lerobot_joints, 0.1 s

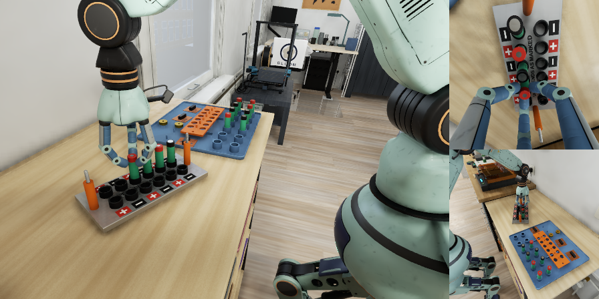R joints -18 26 92 -4 52 -102, 484 156 73, 0 -1 -100, -53 85 0, 17, tips 0 -16 147, 15 9 146, -14 8 147. Torso joints 201. Base. Camera 168 508 353, 28 -83 -49, -93 -35 6
{"j1.pos": -17.6, "j2.pos": 25.8, "j3.pos": 92.2, "j4.pos": -4.2, "j5.pos": 52.5, "j6.pos": -101.8, "grip.pos": 12, "thumb_x.pos": 0.0, "thumb_y.pos": -16.1, "thumb_z.pos": 146.6, "index_x.pos": 15.0, "index_y.pos": 8.9, "index_z.pos": 146.4, "middle_x.pos": -13.6, "middle_y.pos": 8.0, "middle_z.pos": 146.8, "t1.pos": 201.4, "forward.pos": 0.0, "left.pos": 0.0, "turn_left.pos": 0.0}

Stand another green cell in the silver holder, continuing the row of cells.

{"j1.pos": -17.6, "j2.pos": 24.9, "j3.pos": 91.8, "j4.pos": -4.2, "j5.pos": 53.7, "j6.pos": -102.3, "grip.pos": 24, "thumb_x.pos": 0.0, "thumb_y.pos": -25.1, "thumb_z.pos": 146.1, "index_x.pos": 23.0, "index_y.pos": 12.9, "index_z.pos": 145.9, "middle_x.pos": -22.2, "middle_y.pos": 12.8, "middle_z.pos": 145.9, "t1.pos": 201.4, "forward.pos": 0.0, "left.pos": 0.0, "turn_left.pos": 0.0}
